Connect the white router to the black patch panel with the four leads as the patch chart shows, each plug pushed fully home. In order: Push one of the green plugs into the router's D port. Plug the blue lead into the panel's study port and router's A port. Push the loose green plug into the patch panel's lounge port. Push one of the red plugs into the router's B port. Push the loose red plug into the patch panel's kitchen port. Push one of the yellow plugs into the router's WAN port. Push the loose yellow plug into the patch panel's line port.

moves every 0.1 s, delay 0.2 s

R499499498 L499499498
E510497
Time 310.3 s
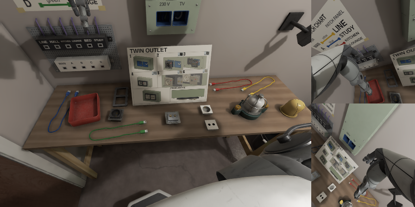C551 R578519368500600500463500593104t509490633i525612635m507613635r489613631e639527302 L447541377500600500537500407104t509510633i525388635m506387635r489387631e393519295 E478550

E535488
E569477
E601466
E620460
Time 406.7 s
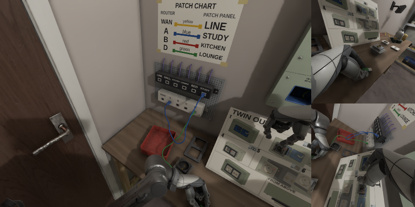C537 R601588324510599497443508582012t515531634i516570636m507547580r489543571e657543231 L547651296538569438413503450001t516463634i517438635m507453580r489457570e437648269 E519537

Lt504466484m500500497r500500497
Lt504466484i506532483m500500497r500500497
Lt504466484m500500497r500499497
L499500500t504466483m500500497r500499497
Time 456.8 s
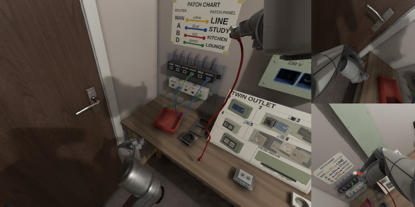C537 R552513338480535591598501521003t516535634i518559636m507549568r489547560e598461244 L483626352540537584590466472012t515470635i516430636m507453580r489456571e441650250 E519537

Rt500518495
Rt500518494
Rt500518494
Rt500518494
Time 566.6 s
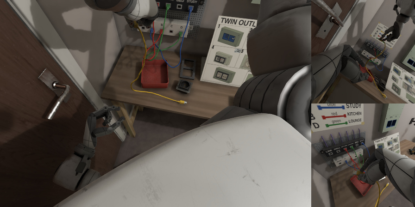C561 R487563363471583547588505547002t516537634i518561636m507549568r489547560e550490355 L469615306583517553546534418012t515469634i517430635m507453580r489456571e420632176 E469560

R487523528499510499500t508517494i502481492e474503501
R485528534498513499500t509521492i503477490e471516507
R486532538498515500500t509525490i504474488
R488533540498516500500t509528488i506472486
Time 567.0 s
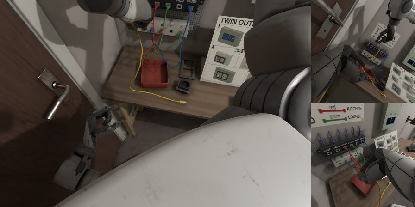C561 R484569371476584548592504538002t516537634i518561636m507549568r489547560e543489355 L469615307583517553546534418012t515469634i517430635m507453580r489456571e420632176 E469560

R492531541498516500500t509531486i506468483
R496529543498515500500t510534484i507465481
R501528543498516500500t510535484
R505528543498517500500t510534484
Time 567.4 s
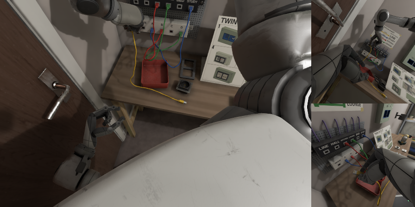C561 R479583387488586549599504516001t516537634i517561636m507549568r489547560e533500359 L469615306583517553546534418012t515469634i517430635m507453580r489456571e420632176 E469560

R509528539498519500500t510535484
R512527535497519500500t510535484
R513524528498517501500t510535484
R512520523499514501500t510534484
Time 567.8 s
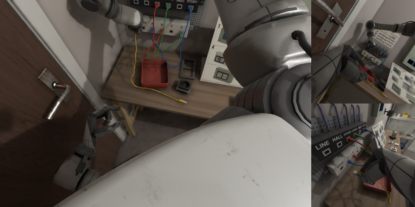C561 R481595405501588547600503492001t516538634i517561636m507549568r489547560e526514363 L469615306583517553546534418012t515469634i517430635m507453580r489456571e420632176 E469560

R509515517499509501500t510534484
R505510513t510534484
R503506508500501500500t509534484
R502503505t509526489i506473487m500500499r500500499
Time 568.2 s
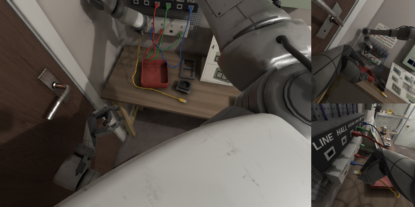C561 R486604415510590543596503471001t516538634i517561636m507549568r489547560e523525364 L469615306583517553546534418012t515469634i517430635m507453580r489456571e420632176 E469560

R501502502t508518494i504480492
Rt508516495i503482493
Rt508516495
Rt508516495i501481492
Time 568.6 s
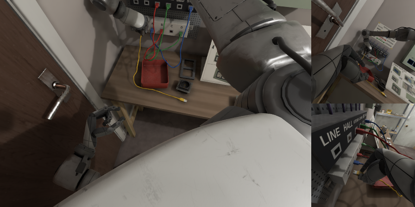C561 R486606418510590543595503470002t516537634i518561636m507549567r489547560e522528365 L469615306583517553546534418012t515469634i517430635m507453580r489456571e420632176 E469560

Rt508517494i503482493
Rt508517494r500500501
Rt508517494
R499498499t508517495
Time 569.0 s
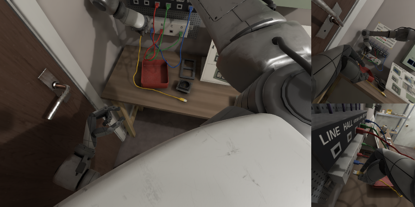C561 R486606418510590543596503471002t516537634i517561636m507549567r489547559e522528365 L469615306583517553546534418012t515469634i517430635m507453580r489456571e420632176 E469560

Rt508517495
Rt508517495
Rt508517494
Rt508517494
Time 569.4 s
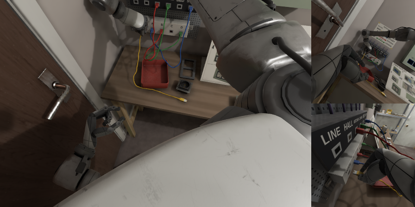C561 R486606418510590543596503471002t516537634i517561636m507549567r489547560e521528364 L469615306583517553546534418012t515469634i517430635m507453580r489456571e420632176 E469560

Rt508517494
R500499501501500499500t508517495
R500499503501500498500t508517495
R499499503501500498500t508517495
R499499503501500498500t508517494
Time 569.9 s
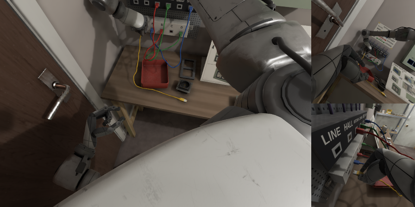C561 R486606419511590543596503471002t516537634i517561636m507549567r489547560e521528364 L469615306583517553546534418012t515469634i517430635m507453580r489456571e420632176 E469560

R500499504501500497500t508517494
R500499503t508517495
R500499502t508517495
R501499502t508517495
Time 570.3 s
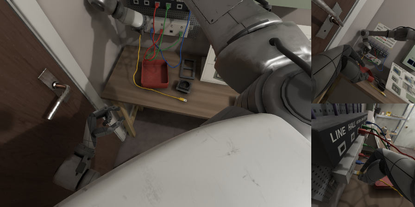C561 R485606421514589544596500471002t516537634i517561636m507549567r489547560e518529364 L469615306583517553546534418012t515469634i517430635m507453580r489456571e420632176 E469560

R502499503t508517495
R502498504t508517494
R502498504t508517494
R501499503t508517494
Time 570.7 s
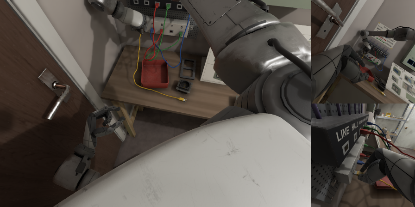C561 R485606422514588544596499471002t516537634i517561636m507549567r489547560e517530363 L469615306583517553546534418012t515469634i517430635m507453580r489456571e420632176 E469560

Rt507517495
Rt508521493i504478491m499500501
Rt508524491i505474488
Rt508528489i506471486
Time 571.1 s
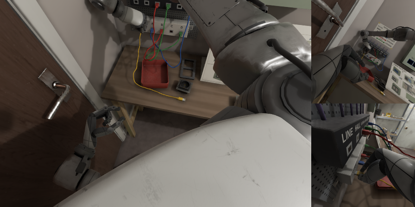C561 R486606424514588544596499471002t516537634i517561636m507549567r489547560e517531364 L469615306583517553546534418012t515469634i517430635m507453580r489456571e420632176 E469560

Rt508531486i506467482
Rt509535484i508464480
R501499500t509535484
R502499502t509534484
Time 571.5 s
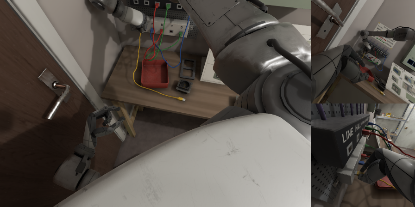C561 R486606424514588544596499471001t516537634i517561636m507549568r489547560e517531363 L469615306583517553546534418012t515469634i517430635m507453580r489456571e420632176 E469560

R502499504t509535484
R502500505t509534484
R503500506t509534484
R503500507t509534484
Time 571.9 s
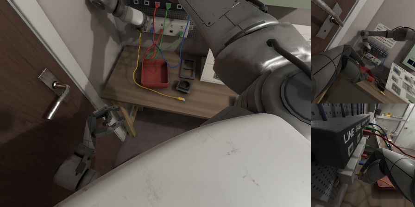C561 R486606424514589544596499471001t516537634i517561636m507549568r489547560e516531364 L469615306583517553546534418012t515469634i517430635m507453580r489456571e420632176 E469560

R503500508t509534484
R504500510t509534484
R504500510t509534484
Rt504535483i507465480
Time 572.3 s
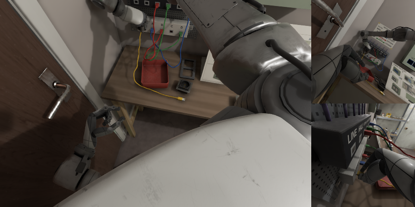C561 R486606426514589544596499471001t516538634i517561636m507549568r489547560e516532364 L469615307583517553546534418012t515469634i517430635m507453580r489456571e420632177 E469560

R504500507501500500500t504535483
Rt504535483
Rt504534483
Rt504534484
Rt504534484
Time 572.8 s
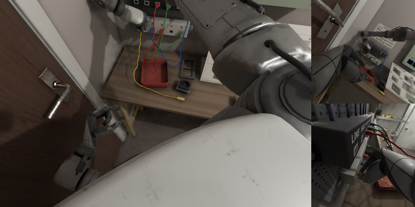C561 R486606427515589544596498471001t517538634i517561636m507549568r489547560e515533364 L469615307583517553546534418012t515469634i517430635m507453580r489456571e420632177 E469560

R503500506t504534484
R503500504t504534484
R502500501t504534484
R502500499t504534484
R502499497t504534484
Rt504535484i507465481
R501499498t504534484
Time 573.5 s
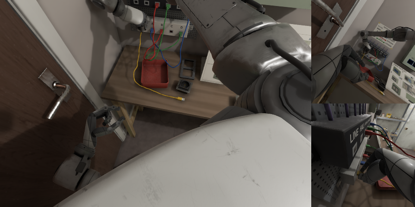C561 R486606426515589544596499471001t517538634i518561636m507549568r489547560e516532363 L469615307583517553546534418012t515469634i517430635m507453580r489456571e420632176 E469560

R501499498t503527489i505473487m500500499r500500499
Rt502519493i503481492
Rt502517494i503483493
Rt502516495i503484494
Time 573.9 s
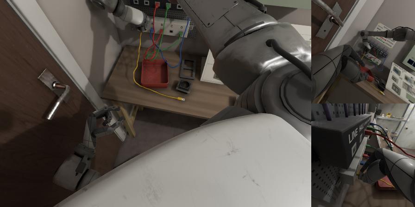C561 R486606425515588544596499471001t516538634i517561635m507549568r489547560e516532363 L469615306583517553546534418012t515469634i517430635m507453580r489456571e420632176 E469560

Rt501507498i501493498
Rt500501500i499500500
Rt500500499i500501500
Rt500500499
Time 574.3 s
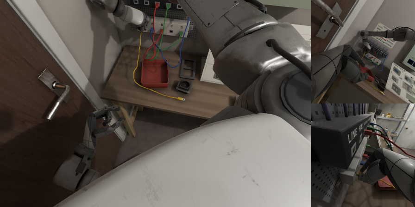C561 R486606425515588544596499471003t516536634i517562636m507549567r489547559e516532363 L469615306583517553546534418012t515469634i517430635m507453580r489456571e420632176 E469560

Ri500501500
Rt500499500i500502499
Rt499495500i499506499m500500502r500499502
Rt499494500i499507499m500500504r500497506
Rt500497500i499505500m500499505r500497508
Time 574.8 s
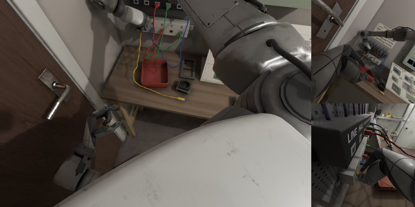C561 R486606425515588544596499471006t516535634i517564636m507549567r489547559e516532363 L469615306583517553546534418012t515469634i517430635m507453580r489456571e420632176 E469560

Rm500498508r500498507
Rm500499504r500499505
Rr500500504
Rm500500502
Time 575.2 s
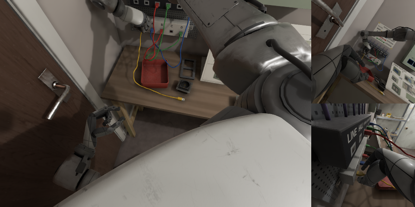C561 R486606425515588544596499471013t515530634i516570635m507547573r489544567e516532363 L469615306583517553546534418012t515469634i517430635m507453580r489456571e420632176 E469560

hold
R501497498
R500495497t500501500m500500502
R499491494m500500502
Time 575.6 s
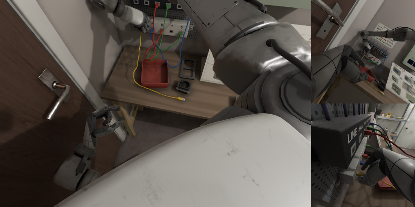C561 R486606425515588544596499471012t515530634i516571635m507547577r489544571e516532363 L469615306583517553546534418012t515469634i517430635m507453580r489456571e420632176 E469560

R498488491m500500502
R497483484m500500502
R496478478m500501502
R495475470500500501500
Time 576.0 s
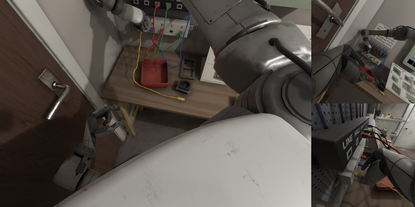C561 R485602422514588545596499471011t515531634i516570635m507546579r489544571e517529363 L469615306583517553546534418012t515469634i517430635m507453580r489456571e420632176 E469560

R493474464500499503500
R494474459500498506500
R496475455501497509500
R503477456501496511500e532470498
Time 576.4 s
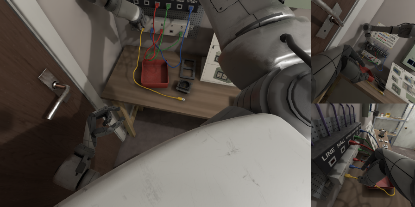C561 R482593410511588545596502472011t515531634i516570635m507547580r489544571e521519363 L469615306583517553546534418012t515469634i517430635m507453580r489456571e420632176 E469560

R512477458501495513500
R525477463501495513500
R536477468501495513500
R545478473500495512500
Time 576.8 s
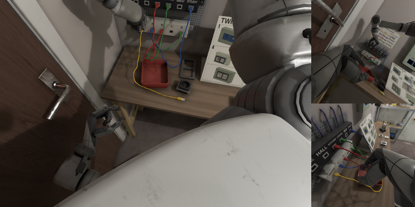C561 R484583393494587548596519479011t515531634i516570635m507547580r489544571e535507362 L469615306583517553546534418012t515469634i517430635m507453580r489456571e420632176 E469560

R549478475500495511500
R551478475500496510500
R550478476500496510500
R545480478501496510500
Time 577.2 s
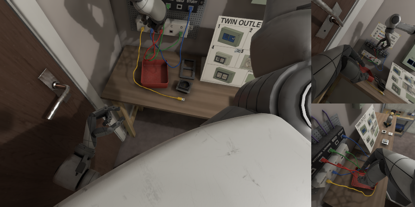C561 R501574382476584549593535487011t515531634i516570635m507547580r489544571e563499359 L469615306583517553546534418012t515469634i517430635m507453580r489456571e420632176 E469560

R539482481501497509500
R530486485500498506500
R520490490500498504500
R510495494
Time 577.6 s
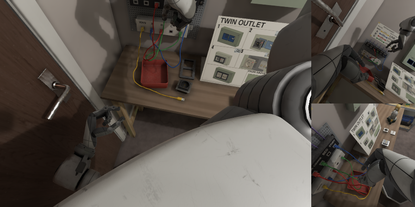C561 R518567374462579549588547492011t515531634i516570635m507547580r489544571e591499348 L469615306583517553546534418012t515469634i517430635m507453580r489456571e419632176 E469560

hold
R500499498
hold
hold
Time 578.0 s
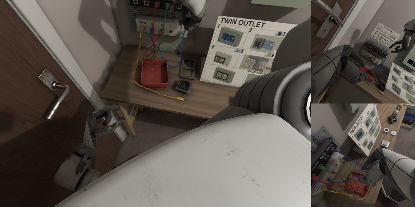C561 R521565372459578548587550493011t515531634i516570635m507547580r489544571e600501343 L469615307583517553546534418012t515469634i517430635m507453580r489456571e419632176 E469560

hold
B500499498
B497496486
B494491468
B490486451
